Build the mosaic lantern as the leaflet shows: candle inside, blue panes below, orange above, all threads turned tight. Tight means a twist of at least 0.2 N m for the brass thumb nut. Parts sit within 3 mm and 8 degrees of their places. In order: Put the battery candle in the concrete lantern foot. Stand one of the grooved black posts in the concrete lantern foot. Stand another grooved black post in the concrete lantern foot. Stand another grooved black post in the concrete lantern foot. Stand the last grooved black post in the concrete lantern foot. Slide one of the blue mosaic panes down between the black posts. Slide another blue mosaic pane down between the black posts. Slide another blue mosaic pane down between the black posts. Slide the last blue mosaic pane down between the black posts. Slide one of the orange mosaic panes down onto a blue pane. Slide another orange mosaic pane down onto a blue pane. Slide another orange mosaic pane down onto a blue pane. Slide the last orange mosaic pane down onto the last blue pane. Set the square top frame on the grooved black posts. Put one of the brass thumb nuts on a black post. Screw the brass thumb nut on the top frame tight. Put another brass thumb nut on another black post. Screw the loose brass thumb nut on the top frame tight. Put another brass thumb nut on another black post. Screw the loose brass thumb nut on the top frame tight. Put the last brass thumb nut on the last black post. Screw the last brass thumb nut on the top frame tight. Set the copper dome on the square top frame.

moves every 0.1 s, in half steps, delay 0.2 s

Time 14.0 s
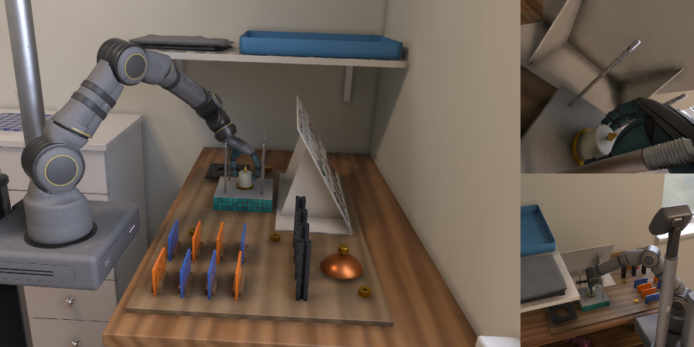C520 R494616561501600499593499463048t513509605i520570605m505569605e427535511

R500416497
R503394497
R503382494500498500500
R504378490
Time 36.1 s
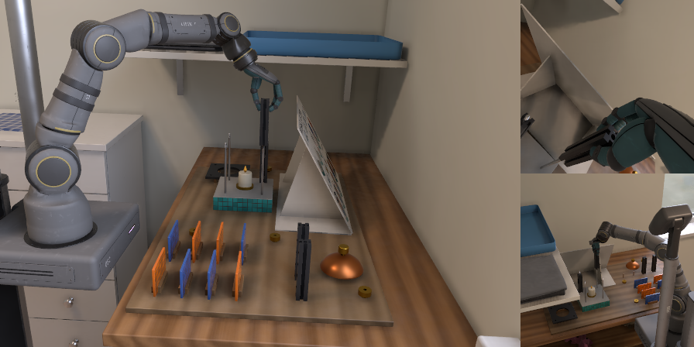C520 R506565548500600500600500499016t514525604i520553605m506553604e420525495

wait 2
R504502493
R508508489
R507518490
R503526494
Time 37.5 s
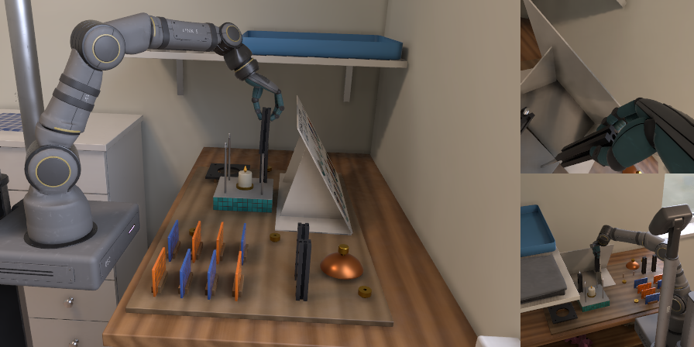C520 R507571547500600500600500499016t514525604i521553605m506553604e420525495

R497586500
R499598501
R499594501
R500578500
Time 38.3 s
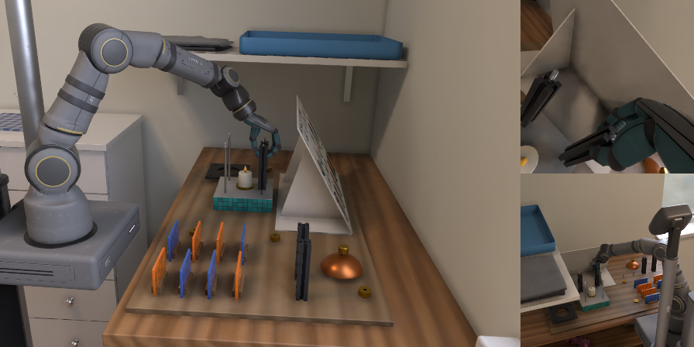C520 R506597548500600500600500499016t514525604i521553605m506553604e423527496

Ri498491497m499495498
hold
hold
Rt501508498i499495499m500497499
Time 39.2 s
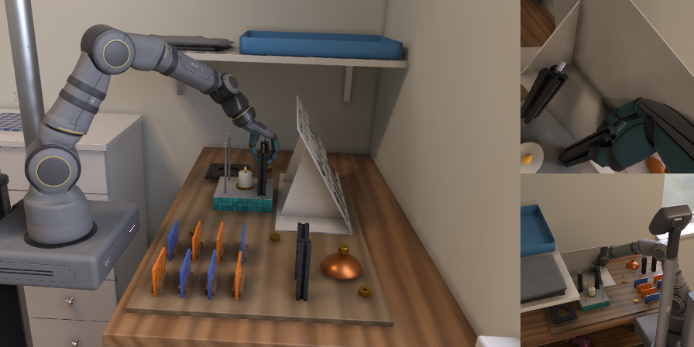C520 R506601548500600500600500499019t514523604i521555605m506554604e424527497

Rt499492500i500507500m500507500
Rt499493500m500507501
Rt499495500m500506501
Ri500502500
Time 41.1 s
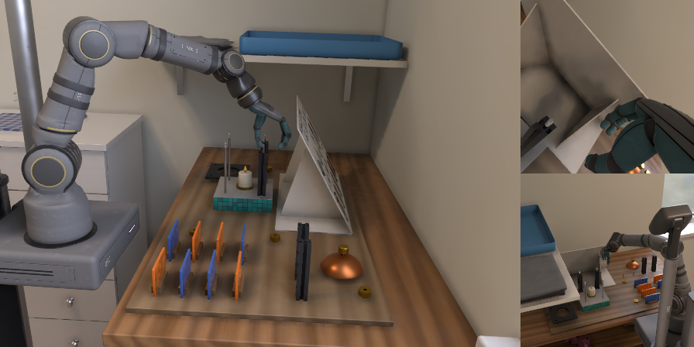C520 R510586529500600500600500499038t513514604i520565605m506564605e417523489

R525532384
R525520381500502500500
R525510381
R525502381500502500500
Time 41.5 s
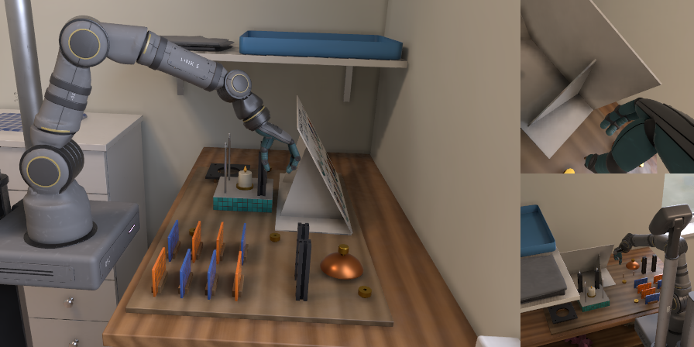C520 R515593509500600500600500498038t513514604i520565605m506564605e417523485

R525500381
R527498380500502500500
R527500380
R527506383
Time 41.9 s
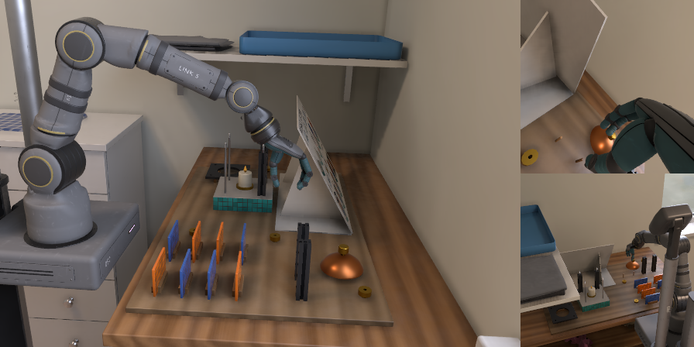C520 R520594486500600501600500497038t513514604i520565605m506564605e419523480

R523516390499502499500
R517528418
R511536449
R506528477
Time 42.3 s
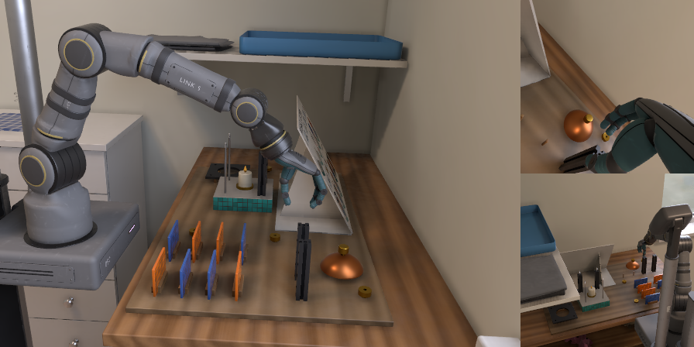C520 R524596465500600500600500496038t513514604i520565605m506564605e423526473

hold
hold
hold
hold
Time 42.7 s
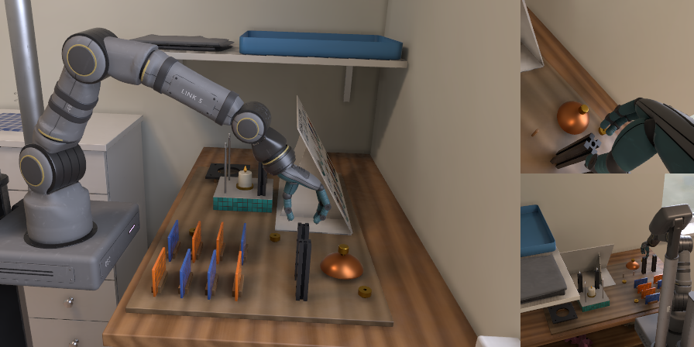C520 R525600461501600500600499495038t513514604i520565605m506564605e426528470

hold
hold
R500500503
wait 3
R501522499
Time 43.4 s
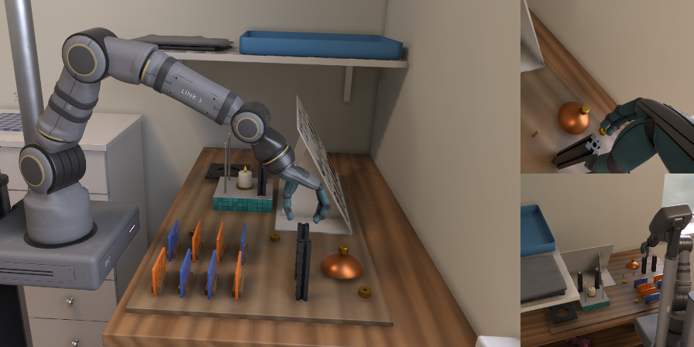C520 R525600461501600500600499495038t513514604i520565605m506564605e426527470

R503542497t500503500i500497500m500497500
R503554497500500503500t500505500i500495500m500495500
R501548499m500495500
R500530500t500505500i500495500m500495500
Rt500504500i500495500m500495500
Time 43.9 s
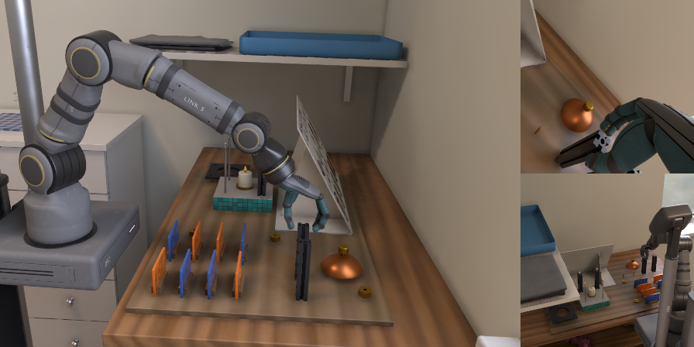C520 R526606461500600500600500495033t513516604i520562605m506562605e428529469

Rt499504500i500495500m500495500
R500500500t499504500i500495500m500494500
Rt500504500i500495500m500494500
Rt500502500i500495500m500499500
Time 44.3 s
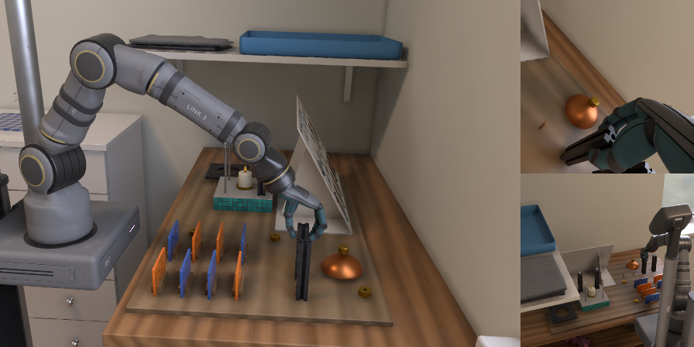C520 R526610461500600500600500495022t513521605i520556605m506556605e429530469

Rt500504499i500499500m499498499
Rt501511497i500496498m499495497
Rt502517494i499493497m499491496
Rt502517494i499492497
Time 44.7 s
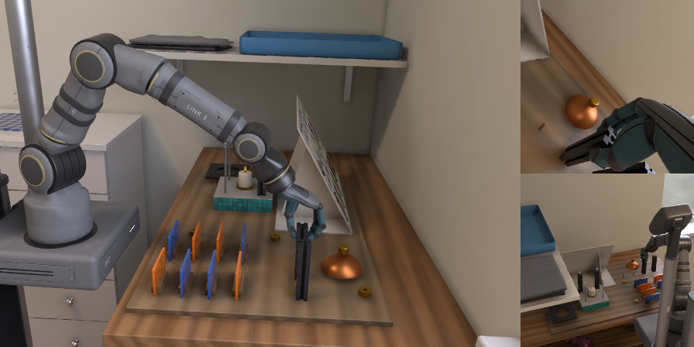C520 R526610461500600500600500495019t512522605i520553606m506554606e429530469

Rt502517494i499491497m500490496
R501496499
R501476499t501516495
R500452500
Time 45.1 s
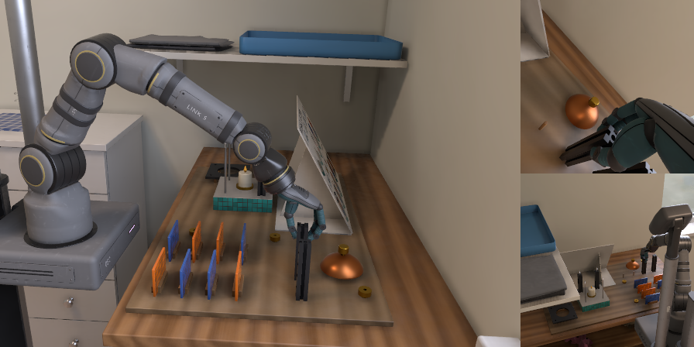C520 R526610461500600500600500495016t513525604i520553605m505553605e429530469

R497422503
R494402511
R489392531
R482396552
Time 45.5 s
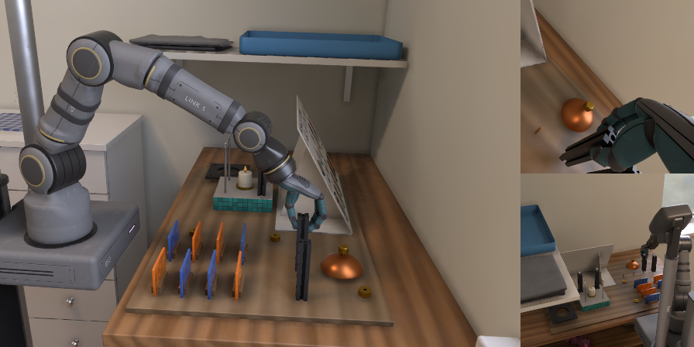C520 R526603461500600500600500495016t513524604i520553605m506553605e427528470

R473410575
R466426588
R462442600
R460452605
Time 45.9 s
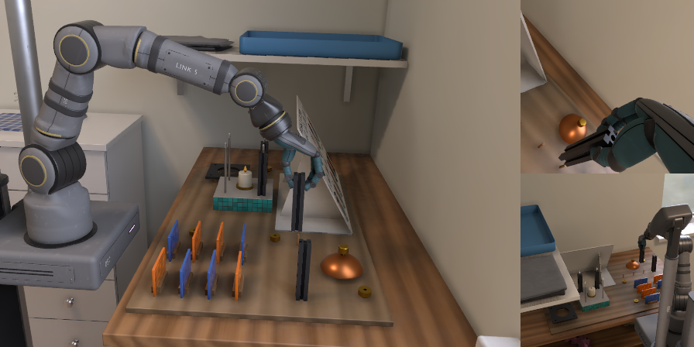C520 R523584470500600500600500495016t513524604i520553605m506553605e419524475

R459460609
R459466609
R459468612
R459470612
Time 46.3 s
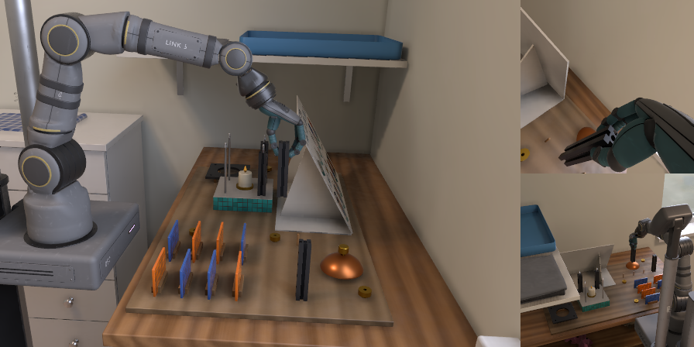C520 R515575489500600500600500495016t513524604i520553605m506553605e411521481

R459470612
R459470612
R459470612
R459468612
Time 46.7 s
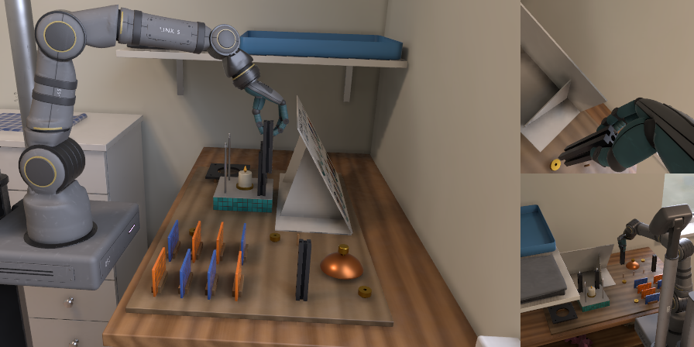C520 R507569510500600500600500495016t513524604i520553605m506553605e406520484

R459470609
R459470609t502517495m499491497
R458470610
R459470612
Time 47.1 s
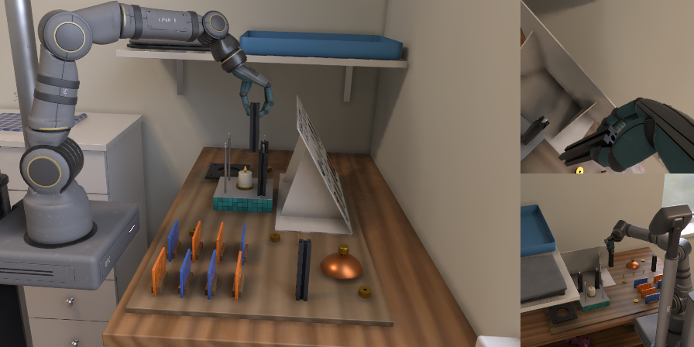C520 R499563532500600500600500495016t513524604i520553605m506553605e408520487

R459474612
R459480612e552526547
R459492612
R460506605
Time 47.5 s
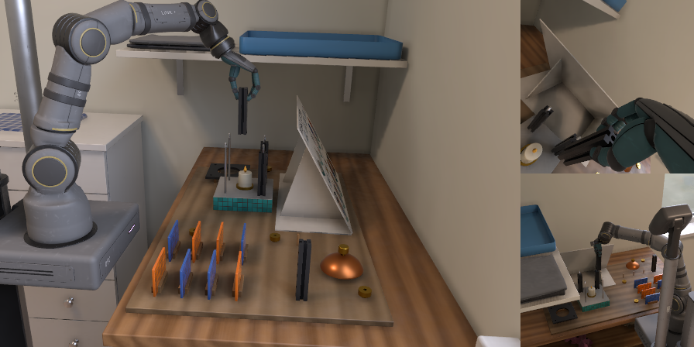C520 R491558553500600500600500495016t513524604i520553605m506553606e414523492

R470526578
R482538544500500500500
R493530516
hold
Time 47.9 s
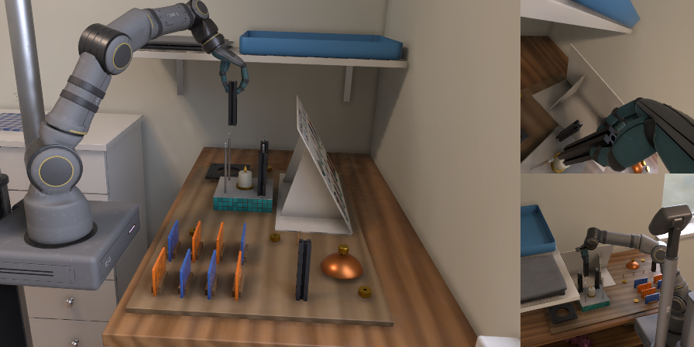C520 R484559572499600500600500495016t513524604i520553605m506553606e422528503

R501502499
hold
hold
hold
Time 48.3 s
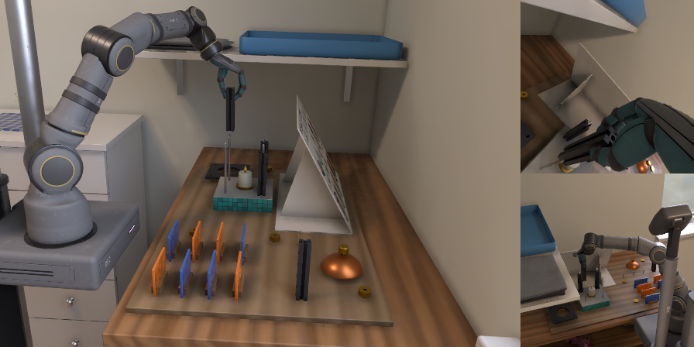C520 R483563575500600500600500495016t513524604i520553605m506553606e422529504

hold
R501496496
hold
hold
R501498496
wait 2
R499506496497498500500
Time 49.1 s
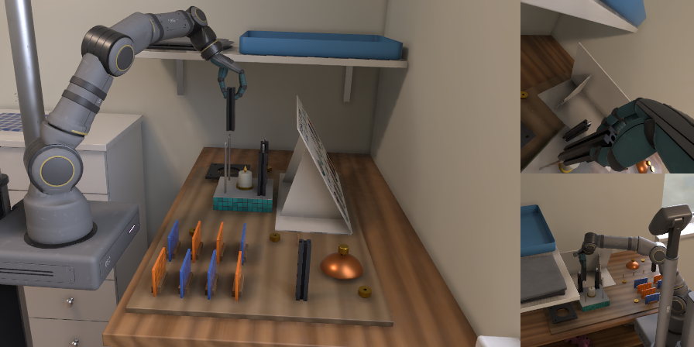C520 R483563575499600500600500495016t513524604i520553605m506553606e422529504

R497512494496496501500
R497516494496496501500
R499512496
R500508497
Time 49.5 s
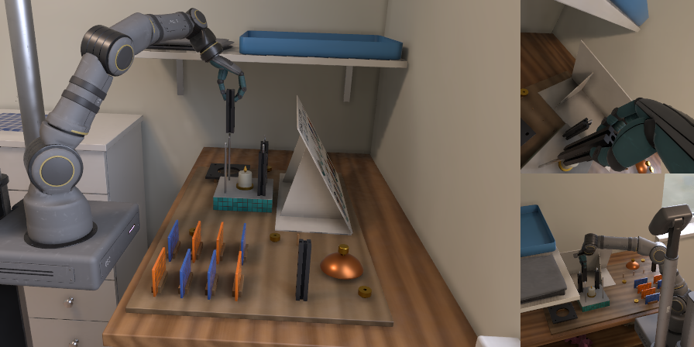C520 R483564574499600498600501497016t513524604i520553605m506553606e422529503

hold
hold
hold
R504502493
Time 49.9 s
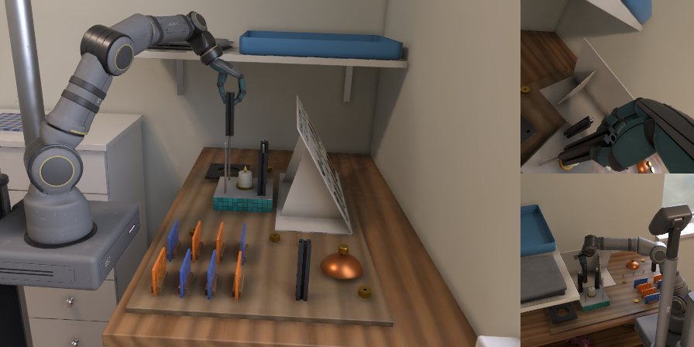C520 R482566574499600497600501497016t513524604i520553605m506553606e422529503

R508508489
R507518490
R503524494
R500518497
R501508499
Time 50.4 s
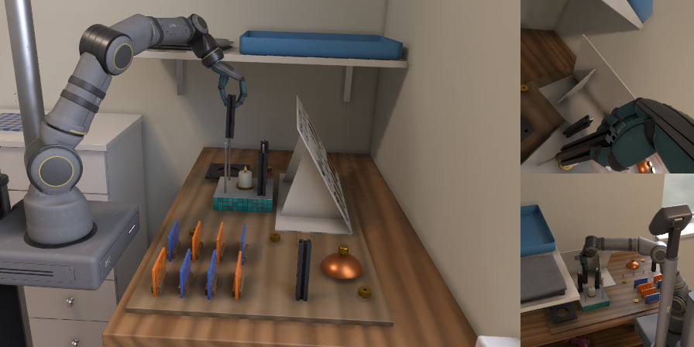C520 R483568573499600497600501497016t513524604i520553605m506553606e422528502

hold
hold
hold
R500520497
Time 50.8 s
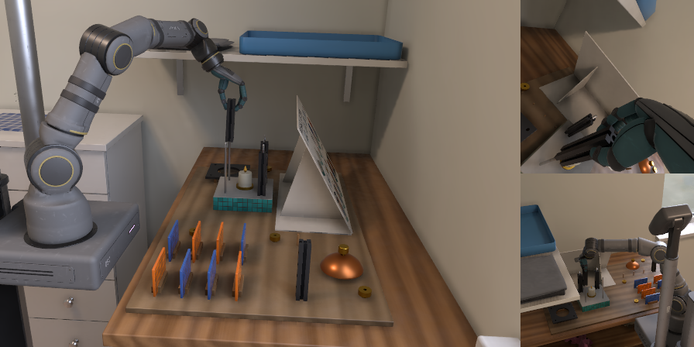C520 R483570573499600497600501497016t513524604i520553605m506553606e422528502

R499544499
R500570500
R499586501
R499598501
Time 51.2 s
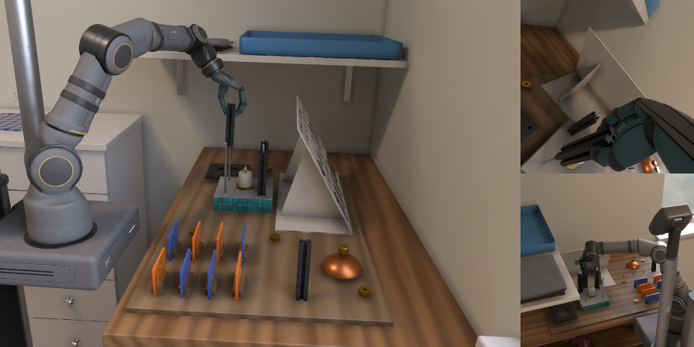C520 R483575573499600497600501497016t513524604i520553605m506552606e422528502

R499596501
R500578500
R499558499
R499536499
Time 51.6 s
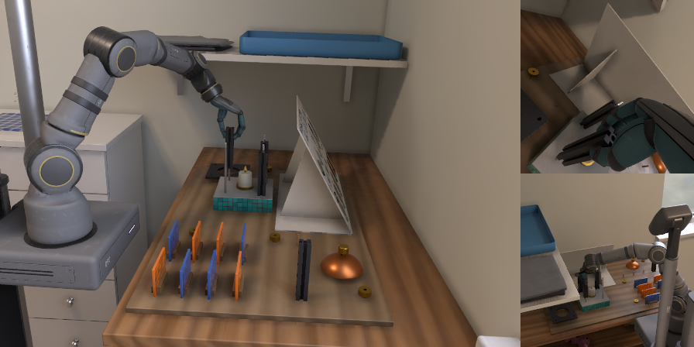C520 R483593574499600497600501497016t513524604i520552605m506552606e423529503

R499522499
hold
R501504499
hold
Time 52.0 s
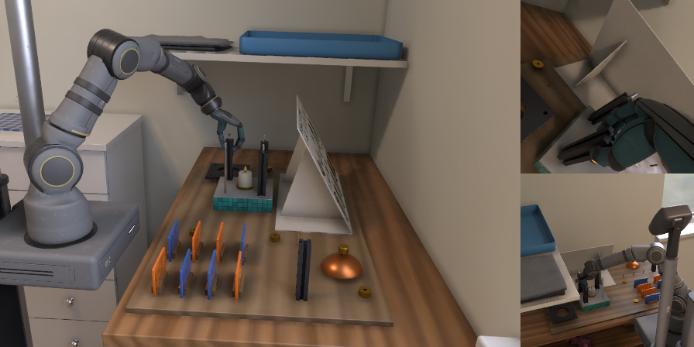C520 R482600574499600497600501497016t513524604i520552605m506552606e425531505

hold
hold
Rt501509498i499496499m499495498
Rt501500500i500499500m500499500
R500498497t500499500i500501500m500501500
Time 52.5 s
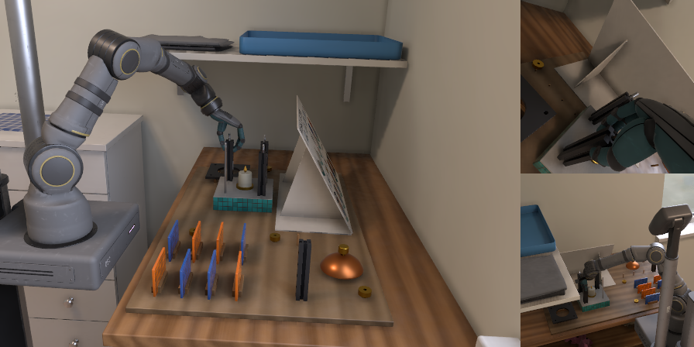C520 R482600574499600497600501497016t513524604i520552605m506552606e425531505

Rt500499500i500502500m500502500
Rt500499500i500502500m500503500
Rt500498500i500503500m500503500
Rt500492499i500508500m500510499
hold
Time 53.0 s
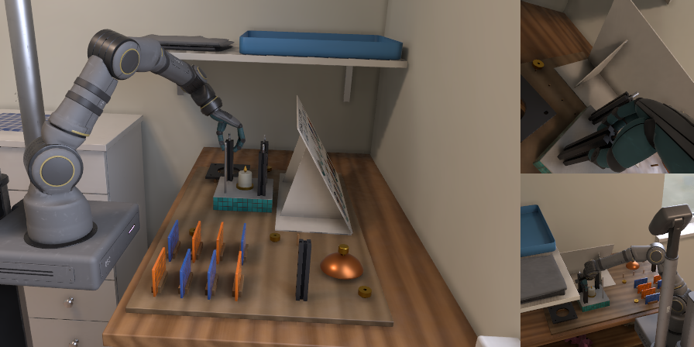C520 R482600574499600497600501497021t513521605i520555605m506555606e425531505

Rt499495500i500506500
Rt499499500
Rm499500500
hold
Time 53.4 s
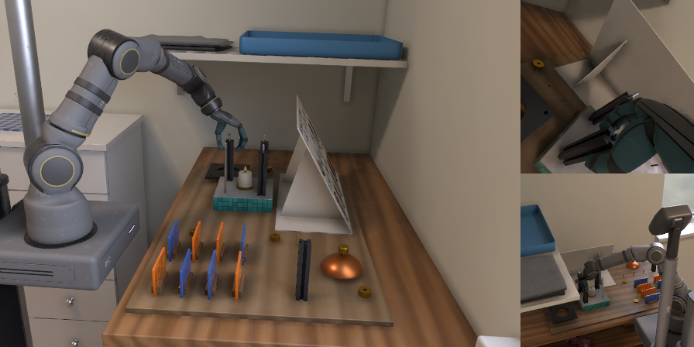C520 R482600574499600497600501497037t513514604i520563605m506564605e425531505

hold
R501476499
R500450497
R501420493
R504404487e489486480
R511396469
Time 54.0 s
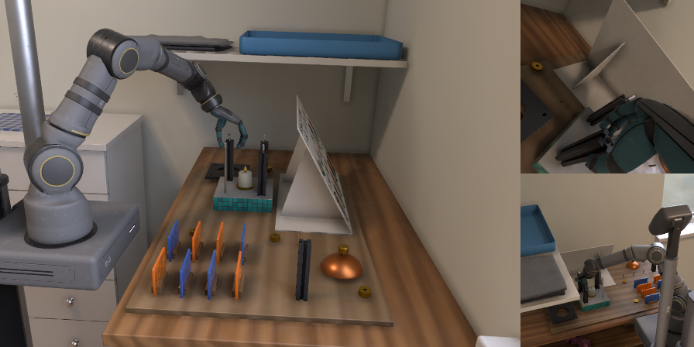C520 R482597574499600497600501497036t512515604i520563605m505564605e424530504

R518402445t500499500i500501500m500501500
R527424417
R532452397
R535480385
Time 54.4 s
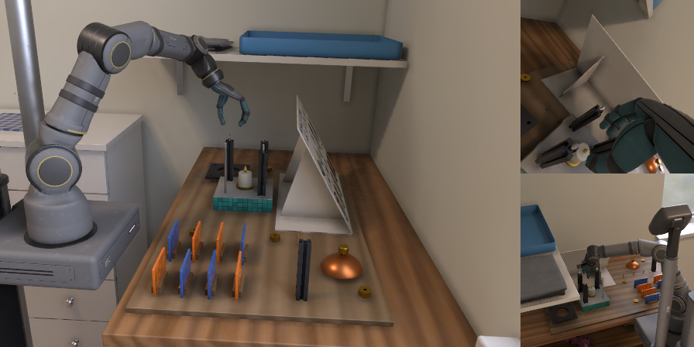C520 R484579569499600497600501497036t512515604i520563605m505564605e421527499

R537500381
R537516381
R538524383501502499500
R538528383
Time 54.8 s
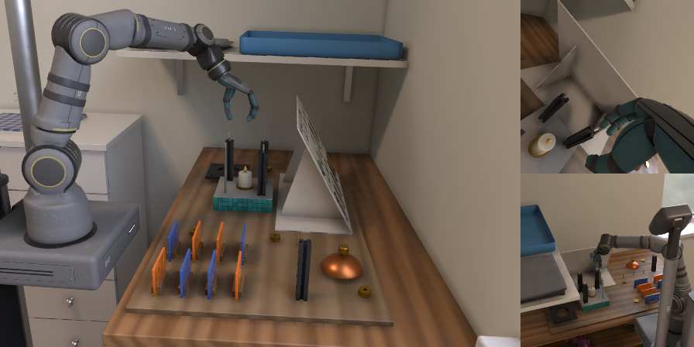C520 R490573549499600497600501497038t512514604i521564605m505564605e412522490

R538530383
R537530384
R537530384
R537530384
